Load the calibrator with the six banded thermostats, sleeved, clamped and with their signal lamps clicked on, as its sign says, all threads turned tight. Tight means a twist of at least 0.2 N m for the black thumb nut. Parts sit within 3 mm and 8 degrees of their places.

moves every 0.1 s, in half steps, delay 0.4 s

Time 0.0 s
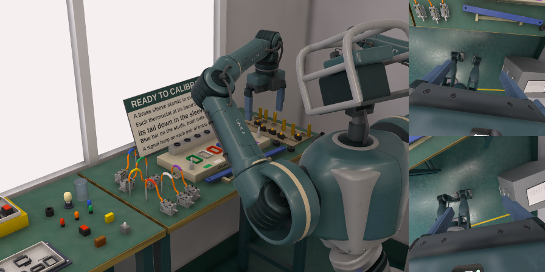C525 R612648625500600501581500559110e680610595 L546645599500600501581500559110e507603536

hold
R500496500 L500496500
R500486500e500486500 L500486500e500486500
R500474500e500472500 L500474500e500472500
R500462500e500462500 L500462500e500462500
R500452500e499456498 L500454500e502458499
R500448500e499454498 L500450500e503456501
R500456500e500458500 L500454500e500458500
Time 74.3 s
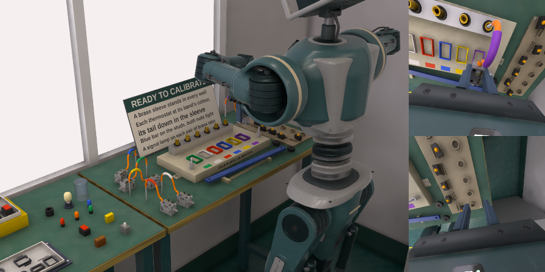C525 R595685724501600501571499571031e664616700 L537688690500600500570500572024e506617623

hold
L498502501
L498506501
L499510498
L499512498
L500512500
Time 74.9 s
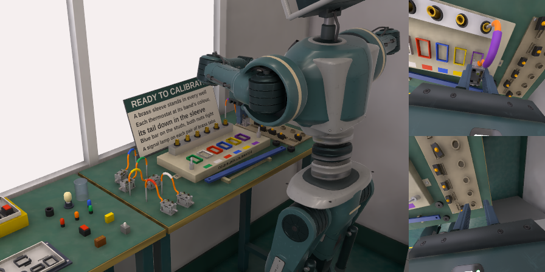C525 R595685724501600501571499571031e664616700 L537690691500600501570500572024e507619624

L500510500
L500510500
L500510500
L500510500
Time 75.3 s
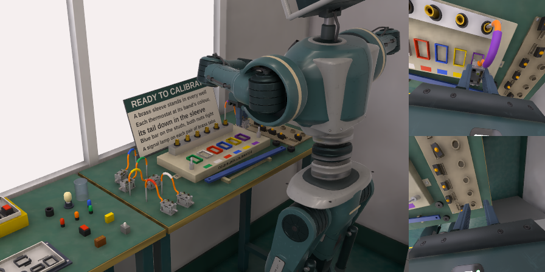C525 R595685724501600501571499571031e664616700 L537692691500600501570500572024e508620624

L500512500
L500512500
L500510500
L500510500
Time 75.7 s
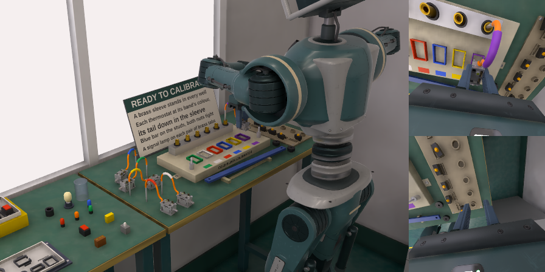C525 R595685724501600501571499571031e664616700 L537694691500600501570500571024e508621624

L500512500
L500510500
L500510500
L500512500
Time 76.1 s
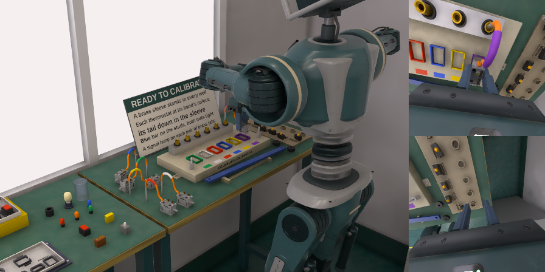C525 R595685724501600501571499571031e664616700 L537697691500600501570500572024e509623624

L500512500
L500510500
L500510500
L500510500
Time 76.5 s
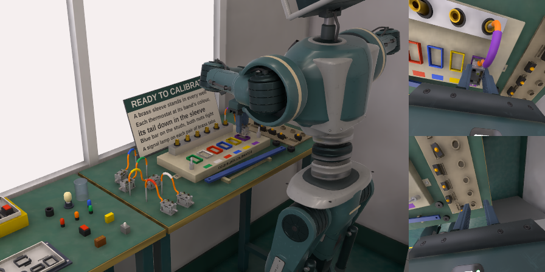C525 R595685724501600501571499571031e664616700 L537700691500600501570500572024e509624624

L500510500
L500510500
hold
L502502499
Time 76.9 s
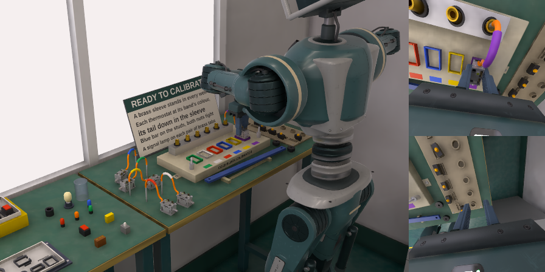C525 R595685724501600501571499571031e664616700 L537702691500600501570500571024e510626624

hold
hold
L500502500500500500513
hold
hold
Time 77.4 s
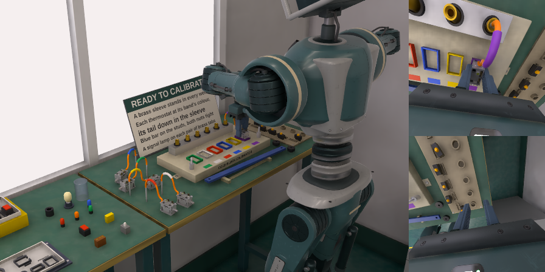C525 R595685724501600501571499571031e664616700 L537703691500600501570500571024e510627624

hold
hold
hold
L500474500
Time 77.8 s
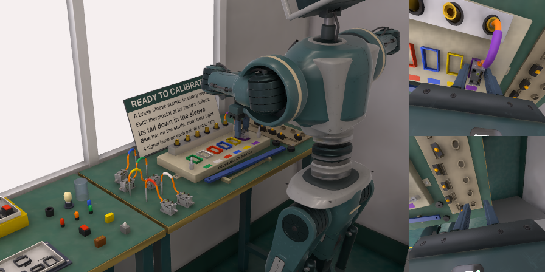C525 R595685724501600501571499571031e664616700 L537704691500600501570500571037e510627624

L497446499
L488434490500494500500
L478438478500488500504
L455460456500476500500
L433484435500464500500
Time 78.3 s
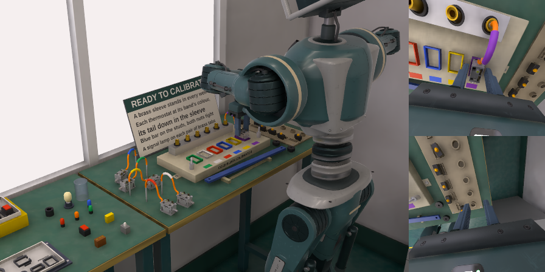C525 R595685724501600501571499571031e664616700 L537698691500600501570499571037e508623624

L424498426500458500500
L424500424499458498500
L426502425499458498500
L424502424498458501500
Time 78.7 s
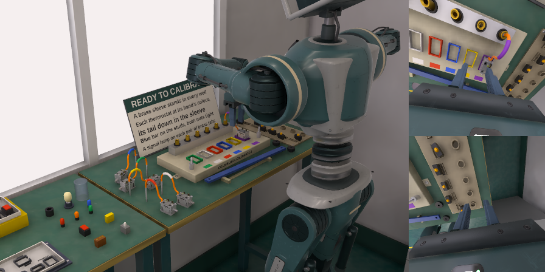C525 R595685724501600501571499571031e664616700 L528689682499600501556499583041e494616616

L424500424498458501500
L424500424498458501500e449484421
L424500426500460500500e457486419
L424500426500458500500e461490414
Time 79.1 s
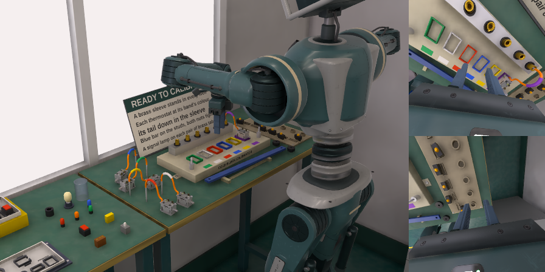C525 R595685724501600501571499571031e664616700 L511689665500600501527499596041e478613600

Re501498502 L426502425499458498500e468492415
L426500425497460499500
L426500425498460501500
L424500426500458500500
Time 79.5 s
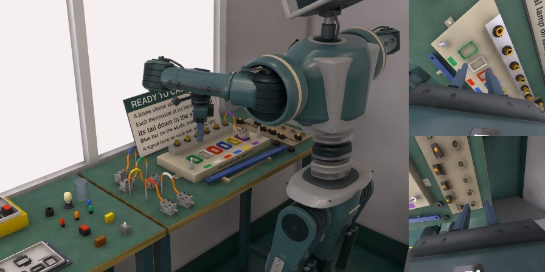C525 R595685724501600501571499571031e664616700 L494689649500600501495499600041e468611581

L424500426500458500500
L427500427498460501500
L435502434498464501500
L442502442500468500500
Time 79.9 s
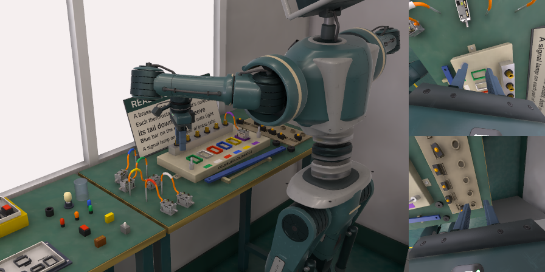C525 R595685724501600501571499571031e664616701 L480689634500600501468499595041e464610567

L456502457500478500500
L470504472500484500500
L487502487
hold
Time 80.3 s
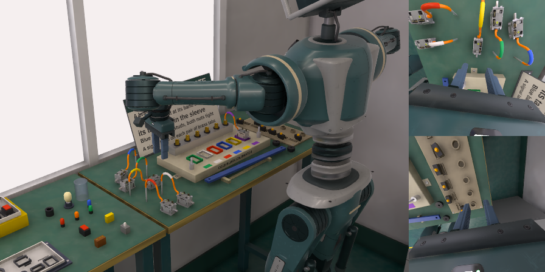C525 R595685724501600501571499571031e664616701 L463689618500600501439499580041e464610546

hold
hold
hold
L501522502e499502512
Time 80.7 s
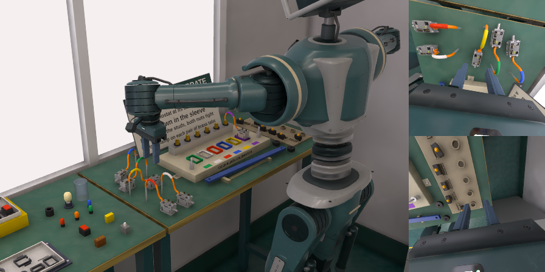C525 R595685724501600501571499571031e664616701 L459689614500600501434499575041e464611542

L502546504
L501560502
L500566500
L500562500
L500552500
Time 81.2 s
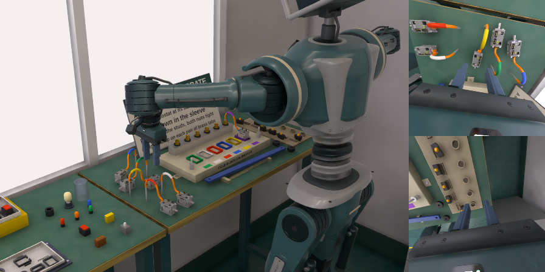C525 R595685724501600501571499571031e664616700 L459694614500600501434499575041e464612544

L500538500
L500526500
L502514499
hold
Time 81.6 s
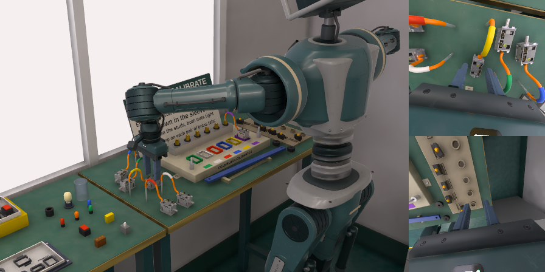C525 R595685724501600501571499571031e664616700 L459707614500600501434499575041e464618547

hold
L500500500500498500474
hold
hold
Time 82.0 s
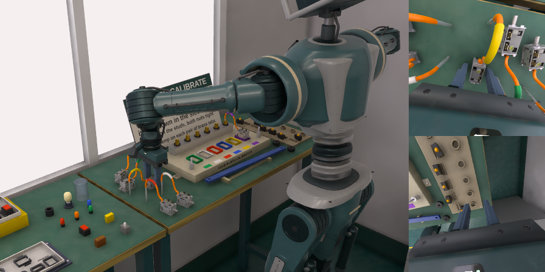C525 R595685724501600501571499571031e664616700 L460711614500600501434499575041e464619548

hold
hold
hold
hold
hold
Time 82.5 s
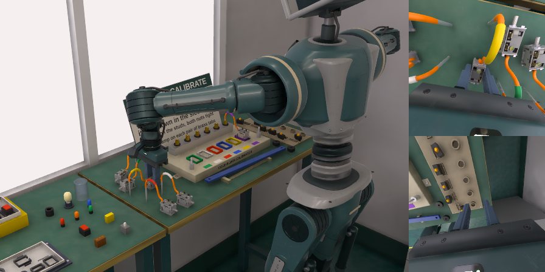C525 R595685724501600501571499571031e664616700 L460711614500600501433499575024e464619548

L498472501
L501446502
L504430504500504500500e499466489
L509424509498506501500
L518426518498512501500
L531432529500518500500
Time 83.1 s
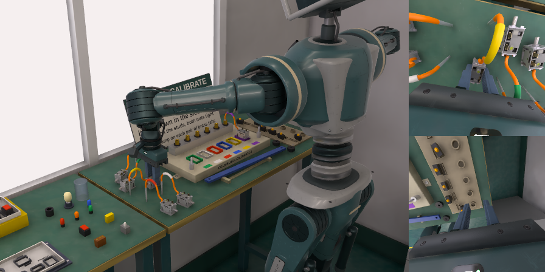C525 R595685724501600501571499571031e664616700 L459707614500600501433499574024e464617546

L549444547500530500500
L562456561500540500500
L571476569499544498500e500484572
L576490574499546498500
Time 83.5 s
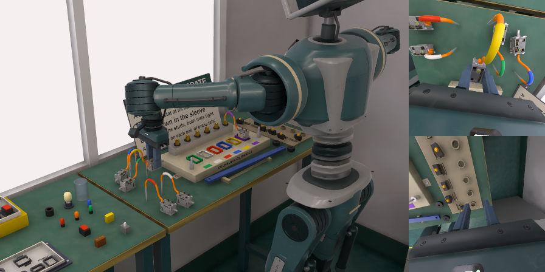C525 R595685724501600501571499571031e664616701 L463691617499600501439499579024e464610546

L576498574500546500500
L577500573500548500500
L577500573500548500500
L578500575502548499500
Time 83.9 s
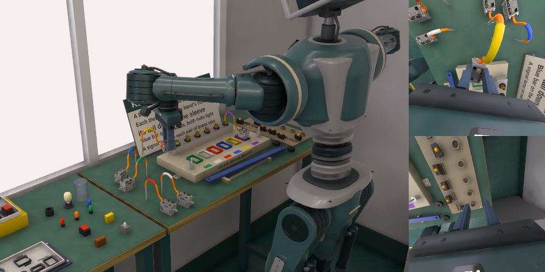C525 R595685724501600501571499571031e664616701 L477683631500600500465499594024e464607562

L576500576502546499500
L576500574500546500500e542500588
L576498574500548500500
L576498576502548499500
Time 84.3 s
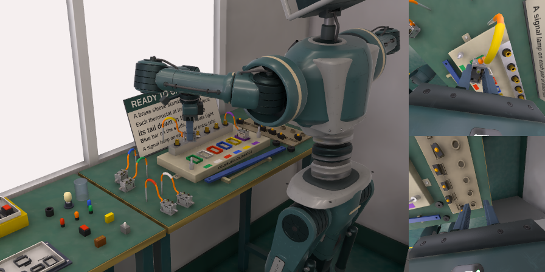C525 R595685724501600501571499571031e664616700 L494683647500600500501500600024e468608582

L576500574502546499500
L575502572500546500500
L567508562500542500500
L555518551502534499500
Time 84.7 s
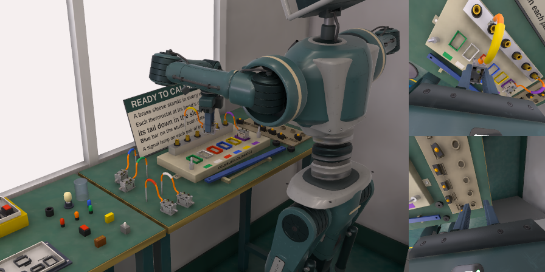C525 R595685724501600501571499571031e664616701 L510683663500600500537500593024e479610601

L531526531503520501500
L514528515503510501500
L503518505
hold
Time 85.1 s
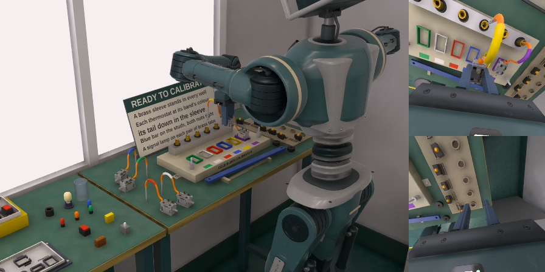C525 R595685724501600501571499571031e664616701 L524684677500600500563500578024e490612612

L500500500
hold
hold
L500502500
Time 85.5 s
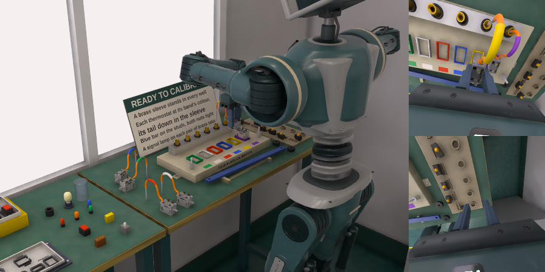C525 R595685724501600501571499571031e664616701 L529689681500600501570499571024e495616616

L499506498
L499510498
L500510500
L500510500
L500512500
L500512500
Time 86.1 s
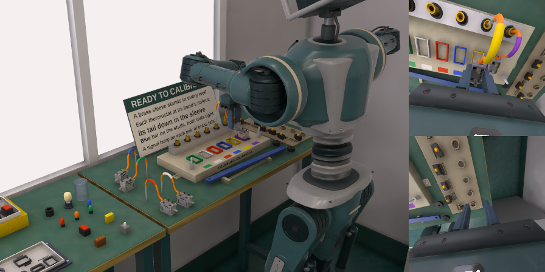C525 R595685724501600501571499571031e664616700 L529690681500600501570500571024e495617616

L500510500
L500510500
L500512500
L500512500
